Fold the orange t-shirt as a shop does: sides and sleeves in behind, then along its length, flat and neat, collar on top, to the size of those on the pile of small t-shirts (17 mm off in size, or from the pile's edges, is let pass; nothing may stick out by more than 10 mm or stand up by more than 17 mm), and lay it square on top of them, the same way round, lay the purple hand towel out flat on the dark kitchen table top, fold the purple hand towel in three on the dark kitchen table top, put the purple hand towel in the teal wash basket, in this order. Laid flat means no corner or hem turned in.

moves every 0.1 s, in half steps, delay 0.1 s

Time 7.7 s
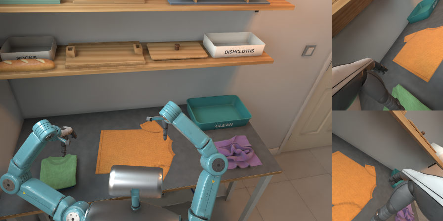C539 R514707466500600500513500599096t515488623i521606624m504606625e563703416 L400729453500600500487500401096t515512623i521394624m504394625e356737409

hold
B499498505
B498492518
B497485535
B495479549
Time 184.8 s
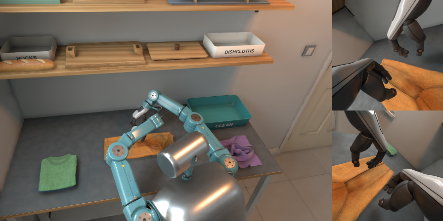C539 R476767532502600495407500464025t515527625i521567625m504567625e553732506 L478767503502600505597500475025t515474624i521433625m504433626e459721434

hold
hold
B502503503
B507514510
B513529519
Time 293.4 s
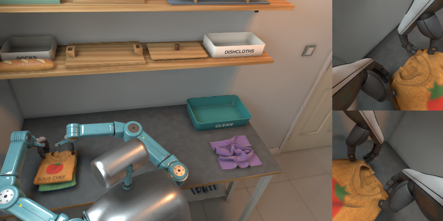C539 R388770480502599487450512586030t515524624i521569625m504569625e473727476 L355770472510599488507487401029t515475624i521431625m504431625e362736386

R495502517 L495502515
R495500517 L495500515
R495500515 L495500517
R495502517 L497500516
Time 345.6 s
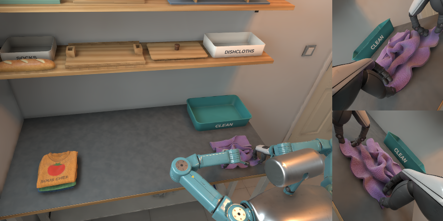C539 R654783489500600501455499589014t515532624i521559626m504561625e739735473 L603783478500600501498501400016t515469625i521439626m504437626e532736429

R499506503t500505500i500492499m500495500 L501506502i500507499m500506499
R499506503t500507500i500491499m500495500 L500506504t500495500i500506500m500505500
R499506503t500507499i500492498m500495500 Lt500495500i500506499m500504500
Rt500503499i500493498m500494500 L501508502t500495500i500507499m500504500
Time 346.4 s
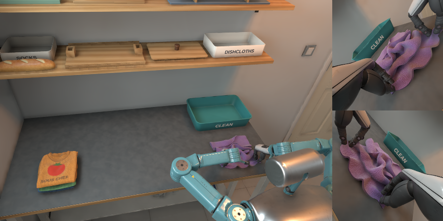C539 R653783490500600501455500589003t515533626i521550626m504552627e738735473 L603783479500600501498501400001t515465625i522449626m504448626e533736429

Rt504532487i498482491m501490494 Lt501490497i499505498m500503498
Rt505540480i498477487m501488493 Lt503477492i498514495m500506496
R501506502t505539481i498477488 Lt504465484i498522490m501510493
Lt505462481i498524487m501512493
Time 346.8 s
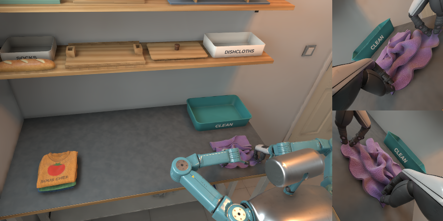C539 R653783489500600500455500589000t515535625i521550625m504551625e738735473 L603783479500600501498501400000t514463625i520450626m504448626e533736429

hold
hold
hold
R501490504 L500490500
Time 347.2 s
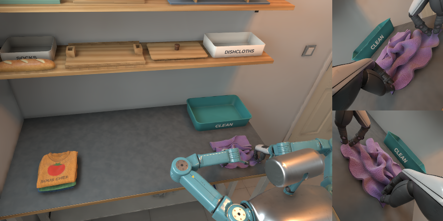C539 R653783489500600500455500589000t515535625i521550625m504551625e738735473 L603783479500600501498501400000t515462625i521449626m505448626e533736429

R502472506 L498474501
R503458508 L494460502
R504452505 L494452502
R505450507 L494450502
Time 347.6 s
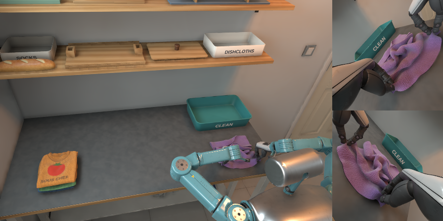C539 R654775490500600500455500589000t515535625i521550626m504551625e739732472 L602775480500600500498500400000t515462625i521449626m505448626e532733428

R505452507 L494452502
R504456505 L494456502
R504464505e502478493 L496464501e500478494
R501478504 L498480501e500480494
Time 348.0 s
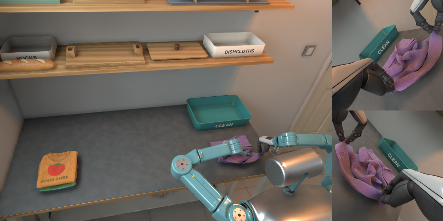C539 R655766492500600500455500589000t515535625i521550626m504551625e739727471 L601766480500600500498500400000t515462625i521449626m505448626e532728427

L498492501e501490497
Le501504502
hold
hold
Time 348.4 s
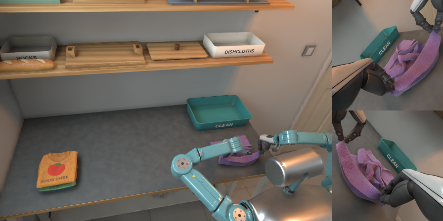C539 R655765492500600500455500589000t515535625i521550626m504551625e739726470 L600765480500600500498500400000t515462625i521449626m505448626e532727427

hold
hold
L500502500
hold
hold
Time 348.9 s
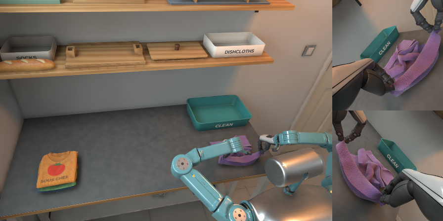C539 R655765492500600500455500589000t515535625i521550626m504551625e739726470 L601765480500600500498500400000t515462625i521449626m505448626e532727427

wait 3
R501482502503500501500 L497480499503500501500
R503460503507500502500 L496460500507500502500
R505448502510500503500 L494448500509500501500
R503446503510500503500 L494446500510500503500
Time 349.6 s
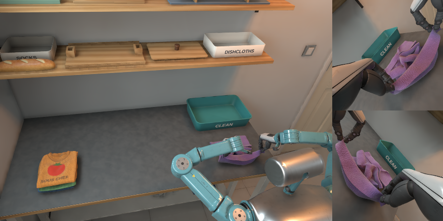C539 R655761492500600503455498589000t515535625i521550626m504551625e740725470 L600761480499600502498502400000t515462625i521449626m505448626e532726426

R504444505509500501500 L496444500510500503500e500472489
R504442505510500503500 L496442500510500503500e501466487
R503440503511500502500 L494438500511500502500
R505436502511500502500e503470486 L496436500511500502500
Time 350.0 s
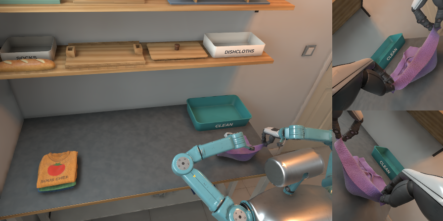C539 R656747494497599511455489589000t515535625i521550626m504551625e740719468 L599747480497599511498511401000t515462625i521449626m505448626e533718423

R503434501511500502500 L497434497511500502500
R503432501512500504500 L497432499512500504500
R502432499514500503500 L496432500514498503500
R503430497516500503500 L497430499516500503500
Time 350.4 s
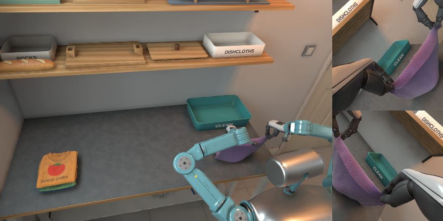C539 R657735494495598518455481587000t515536625i521550626m504551625e740715466 L598735480495598518498518402000t515462625i521449626m505448626e534714422

R500426496518500504500 L499428496518500504500
R500426496520500503500 L498428494519500506500
R502426495520500503500e498468482 L498426494521500505500
R502426495521500505500 L498426494520500503500
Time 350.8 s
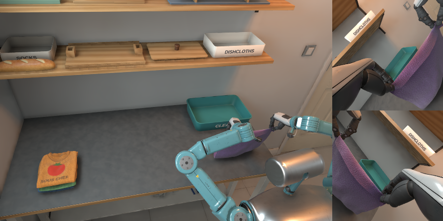C539 R657717494492594533456467583000t515536625i521550626m504551625e739707462 L597717480492594533497533405000t515462625i521449626m505447626e536707419

R500426496519500506500 L498424494518500504500e508470482
R500428496518500504500 L498426494519500506500e510470481
R502426493520500503500 L498426494521500505500e509474484
R502426493521500505500e489482493 L499428492520500503500e510478486
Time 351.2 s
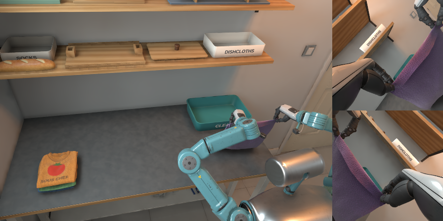C539 R657701493489588546457454578000t516536625i521551626m504551625e738702459 L597701479489588546495546411000t515462625i521449626m505447626e538701415

R502428495521500505500e485488499 L499428492520500503500
R502432495518500504500e484486497 L500430494521500505500
R502432493518500504500 L500432494519500506500e514488503
R501432491521500505500e486486497 L499432492519500506500e514492508
